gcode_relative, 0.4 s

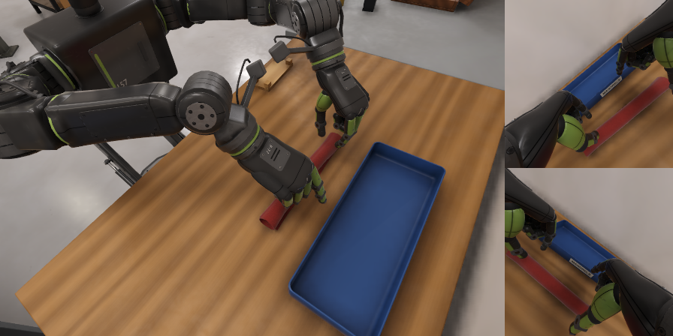R 669 -78 955, -1 14 -99, 99 16 1, 72, tips 16 -12 123, 15 106 123, 6 43 74, -10 40 66, -21 39 60. L 670 68 953, -3 -13 -99, -98 20 0, 15, tips 15 -26 124, 15 -68 125, 6 -43 74, -10 -40 66, -22 -40 59. Base. Camera 802 -306 1376, -41 42 -81, 79 61 -8

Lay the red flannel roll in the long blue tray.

T1 G91 G1 X-5.1 Y-0.3 Z-5.8 A0.0 B0.1 C-0.5 S45.5
T1 M100 (thumb) -1.0 18.0 1.4
T1 M100 (index) 0.1 -21.1 1.4
T2 G91 G1 X-4.6 Y0.0 Z-5.6 A0.0 B0.0 C0.0 S37.1
T2 M100 (thumb) -0.2 14.4 0.0
T2 M100 (index) 0.1 -14.6 0.0
